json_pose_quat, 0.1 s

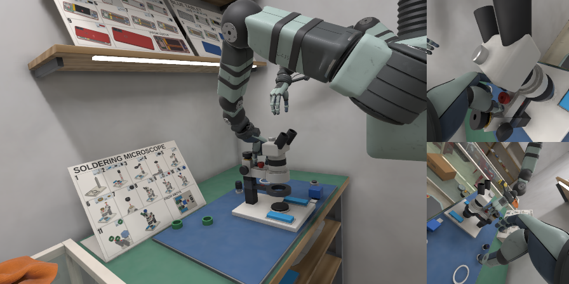R 471 -239 344, -1 0 -100, 9 100 0, 65, tips 12 1 104, 20 78 106, 6 78 105, -8 34 55. L 456 -22 190, 1 1 -100, 16 99 1, 5, tips -2 -27 105, 27 -53 105, 6 -37 58, -9 -34 52. Base. Camera 41 677 420, 65 -74 -18, -76 -65 -11
{"right": {"position": [0.471, -0.239, 0.344], "rotation": [0.003, -0.046, -0.999, -0.001], "gripper": 0.065, "thumb": [0.012, 0.001, 0.104], "index": [0.020, 0.078, 0.106], "middle": [0.006, 0.078, 0.105], "ring": [-0.008, 0.034, 0.055]}, "left": {"position": [0.456, -0.022, 0.190], "rotation": [0.004, 0.082, 0.997, 0.005], "gripper": 0.005, "thumb": [-0.002, -0.027, 0.105], "index": [0.027, -0.053, 0.105], "middle": [0.006, -0.037, 0.058], "ring": [-0.009, -0.034, 0.052]}, "base": [0.000, 0.000, 0.000]}

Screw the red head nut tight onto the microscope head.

{"right": {"rotation": [0.003, -0.046, -0.999, 0.000], "gripper": 0.064, "middle": [0.006, 0.079, 0.105]}, "left": {"gripper": 0.016, "thumb": [0.010, -0.019, 0.105], "index": [0.015, -0.059, 0.105]}}
